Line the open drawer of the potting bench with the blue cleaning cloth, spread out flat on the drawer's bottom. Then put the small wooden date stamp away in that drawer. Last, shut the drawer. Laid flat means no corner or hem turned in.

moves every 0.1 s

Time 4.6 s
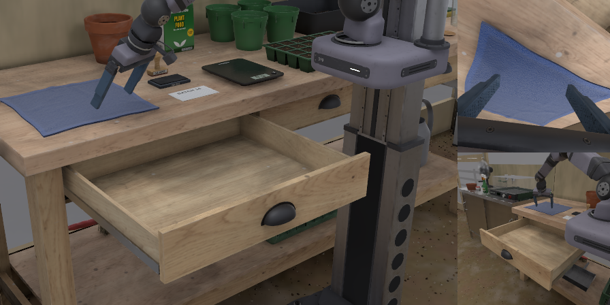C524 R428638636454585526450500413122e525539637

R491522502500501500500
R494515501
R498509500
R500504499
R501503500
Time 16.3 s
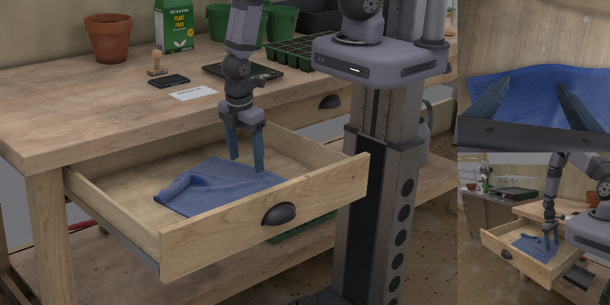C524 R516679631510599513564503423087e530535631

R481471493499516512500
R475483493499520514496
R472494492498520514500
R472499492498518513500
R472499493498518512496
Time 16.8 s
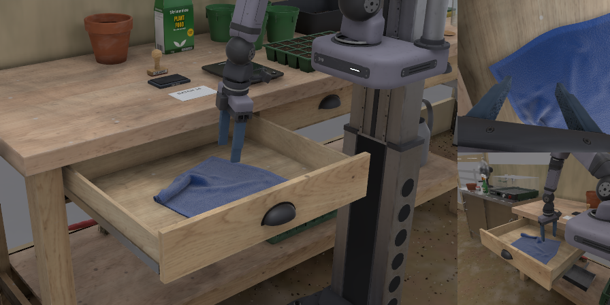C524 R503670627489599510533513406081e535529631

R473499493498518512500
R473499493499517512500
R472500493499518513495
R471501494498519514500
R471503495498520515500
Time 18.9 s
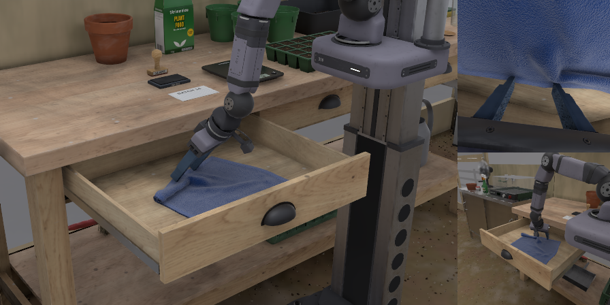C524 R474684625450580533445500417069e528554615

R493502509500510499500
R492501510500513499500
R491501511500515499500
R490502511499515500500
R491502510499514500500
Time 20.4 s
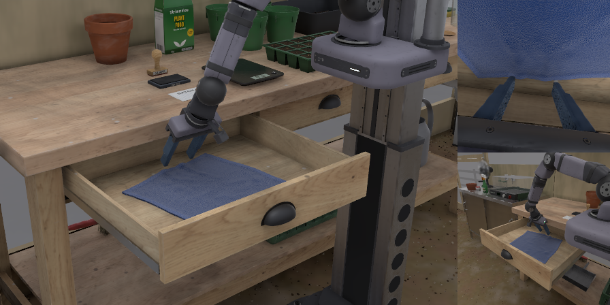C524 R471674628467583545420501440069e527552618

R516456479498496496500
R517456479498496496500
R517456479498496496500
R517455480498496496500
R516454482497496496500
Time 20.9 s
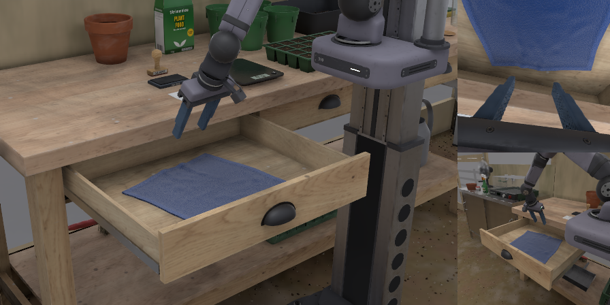C524 R480649616469587539426503433069e540531620

R514454488497495496500
R507457504497494495500
R500462520496493494500
R493473535496493494500
R487485544496493495500
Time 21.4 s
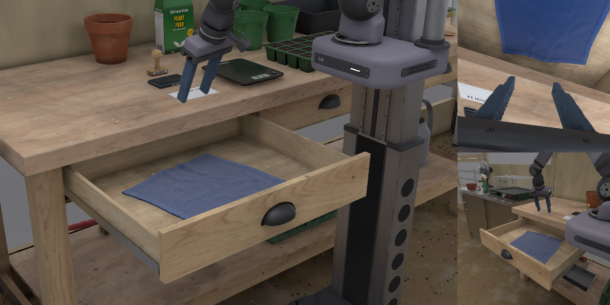C524 R481629625473592528435504424069e550515634

R484492548497494496500
R484495548498495496500
R484496548498495496500
R484495548498495496500
R484495548498495496500
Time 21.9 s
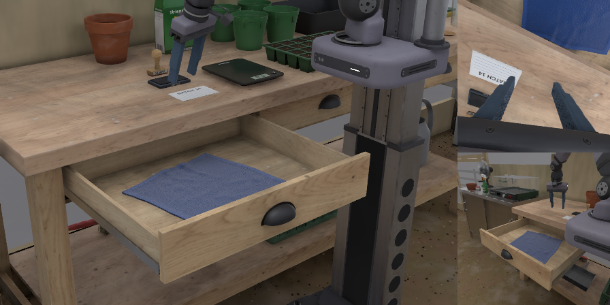C524 R472626652478596520443504418069e548513648

R484495548498494496500
R484495548498494497500
R484496549498495497500
R485496549498495496500
R485495548497494496500
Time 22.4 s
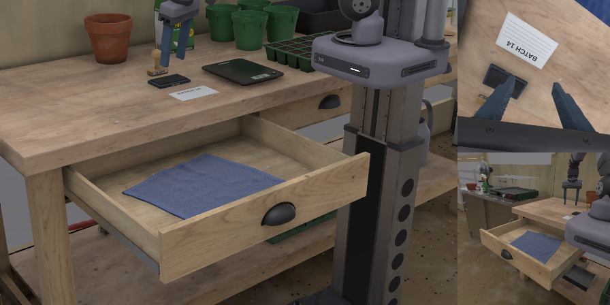C524 R464624679484598512452503412069e542516661

R484495548497494496500
R484495548498495496500
R484496548498495497500
R485496547498495497500
R486496544498495497500
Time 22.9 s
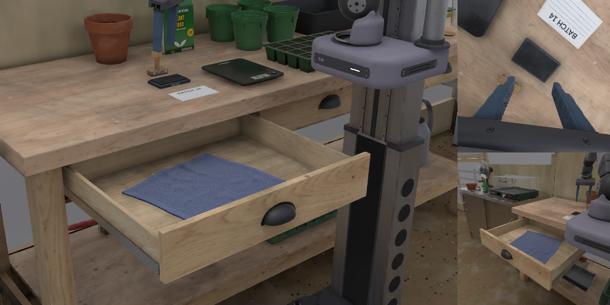C524 R455621705490599505461501408069e533528675

R486496541498495497500
R488496534499496498500
R491497526499497498500
R495497516
hold
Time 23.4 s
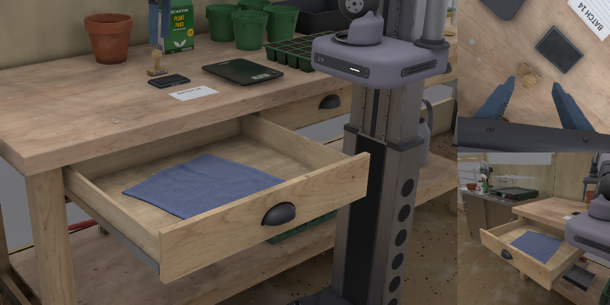C524 R451620719494600501467499406069e524546686

hold
hold
R499500500
hold
R499502501
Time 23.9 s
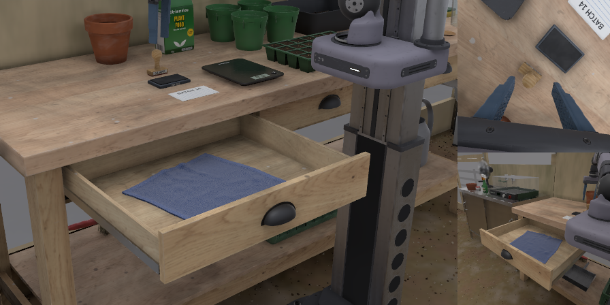C524 R451620719494600502467500406069e524546686

R497508505501501502500
R495516508502502503497
R495523507501501503500
R495528505501500502496
R496530503
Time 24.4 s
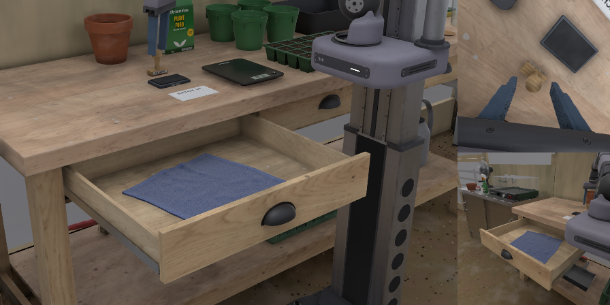C524 R449631722490599504465500406062e524548687

R496528502
R497523501
R498515501500500500477
R499507500
R500503500
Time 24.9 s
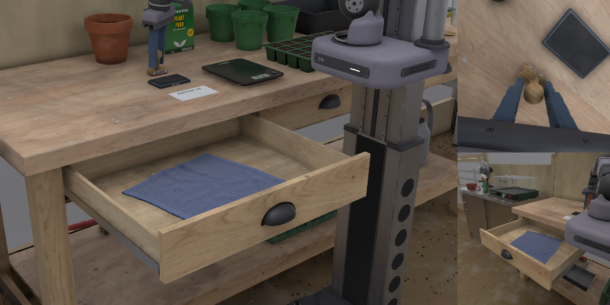C524 R447640723490599504465500406039e522555688

hold
hold
R500500500500500500483
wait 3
R500500500500500500491
hold
hold
R501488499
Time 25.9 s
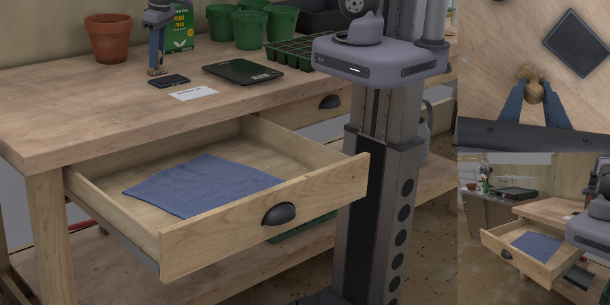C524 R448640723490599504465500406030e522555688

R504475495
R509468485500501500500
R512468475
R516479463500501500500
R518492455500502500500
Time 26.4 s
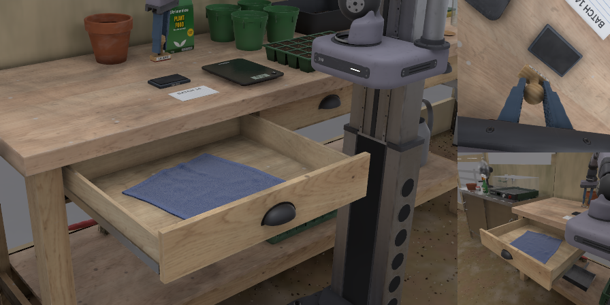C524 R453626712490599504464500407030e528536681

R519500451499502499500
R520502451499502499500
R520503451499502500500
R520502451499502500500
R519502451499502499500
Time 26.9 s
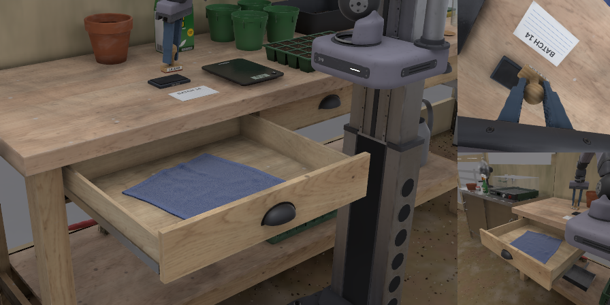C524 R463627685489599505460500408030e537521667

R519502451500503499500
R519503451
R519502452499502500500
R519502452
R519502451499502499500
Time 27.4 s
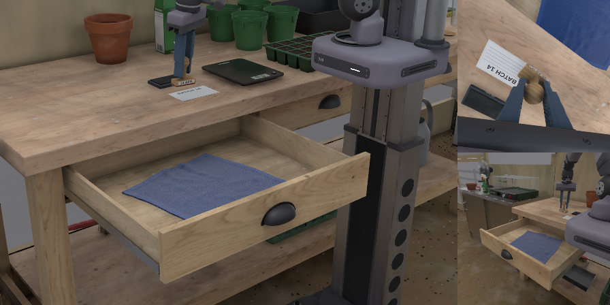C524 R474628658490599505456500410030e544515656

R519503451499502499500
R519503451499502500500
R519502451499502500500
R519503451499502500500
R519506452499503500500
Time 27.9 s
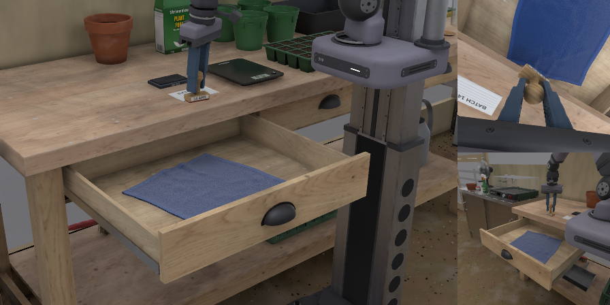C524 R484629631490599505453500412030e549513645

R519512453
R518521457499502499500
R516530463
R511538471499501500500
R508545479
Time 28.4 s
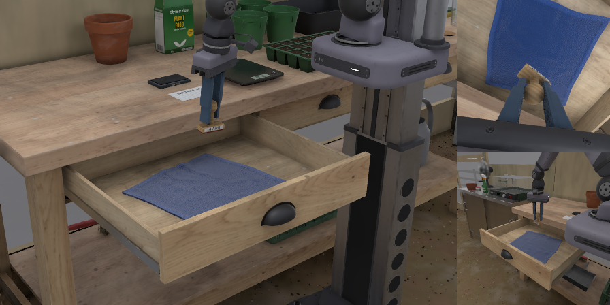C524 R493643609491599506449500414030e546518633

R506549487
R504551493
R503549496
R503544496
R502534497
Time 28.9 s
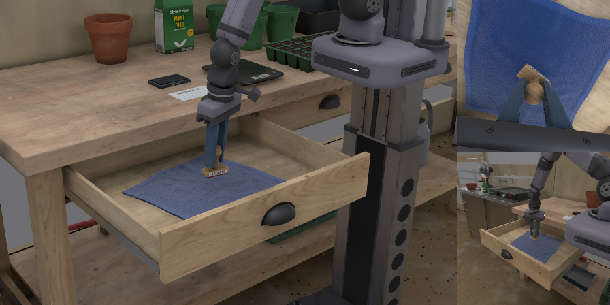C524 R495670604491599505449500414030e535534623

R501524498
R501516499
R501512500
R500507500
hold
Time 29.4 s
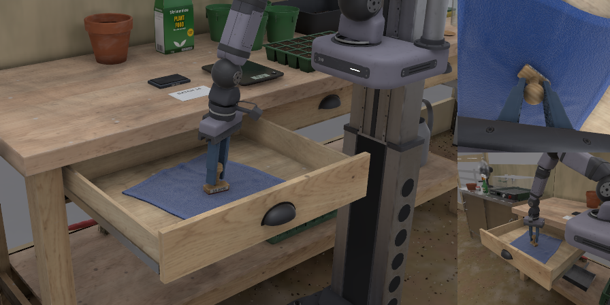C524 R496679604491599505449499414030e532541620

hold
R500500501500500500520
R500500501500500500532
R500499500
R500497500
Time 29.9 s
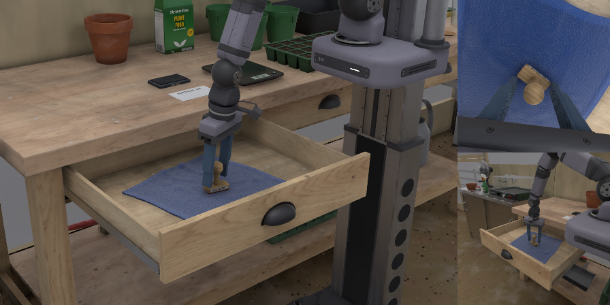C524 R496679604490599505449499414062e532540620

R500487500
R500476500
R500464500
R501455499
R505452497
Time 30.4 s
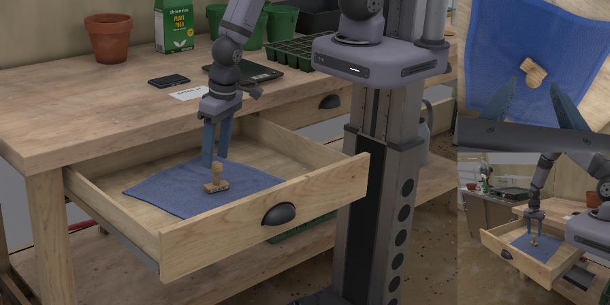C524 R496663604490599505449499414062e538529624

R510454494501499499491
R522466488503494499500
R533480482504488499491
R540491478505485499500
R543497476505486499491
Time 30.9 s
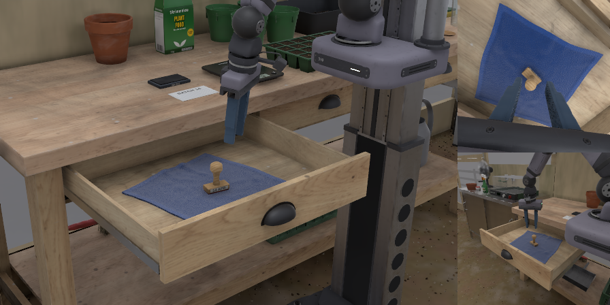C524 R509647596490599508463504407043e552518624

R544501476504486499500
R544501476504486499491
R544500475504486498500
R544501475504486498491
R544501476504486499500
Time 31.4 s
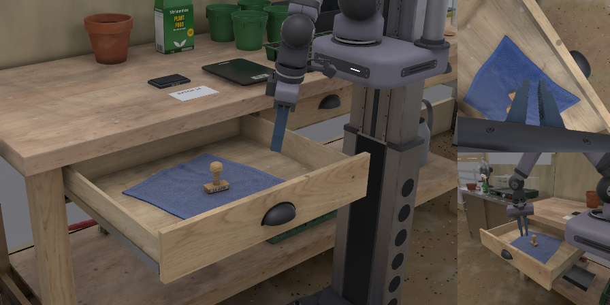C524 R534647582488598514489513401016e565518615

R544500476504487499492
R544500476504487498500
R543503476504486498493
R539511479504486499500
R532522484504488499500
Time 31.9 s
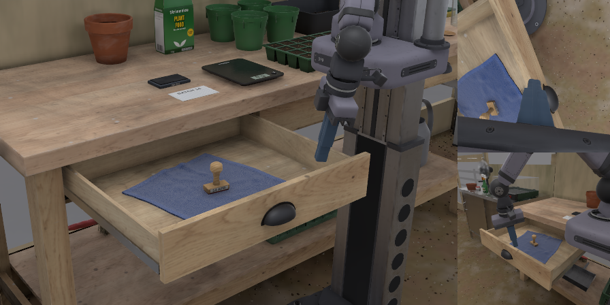C524 R557649569485597519516521404000e577523605

R518535492504493500500
R505545499503498502500
R497548505503500502500
R494543509503500502500
R491530512502500502500
